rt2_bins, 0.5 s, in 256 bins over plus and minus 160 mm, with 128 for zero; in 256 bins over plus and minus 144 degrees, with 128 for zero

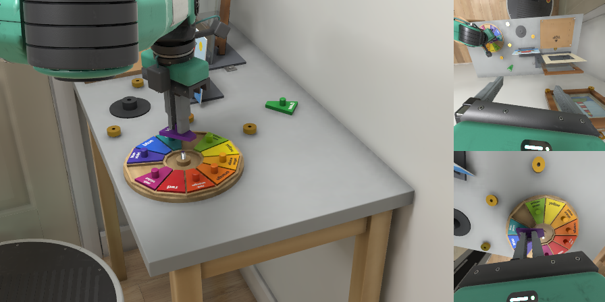R 447 -185 862, 0 0 -100, 64 -77 0, 11. L 516 86 1309, 0 0 -100, 0 100 0, 110. Camera 425 -1093 1383, 9 84 -54, 99 -13 -2

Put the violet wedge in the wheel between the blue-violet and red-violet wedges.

0 90 94 127 128 128 169 255 128 128 128 128 128 128 0
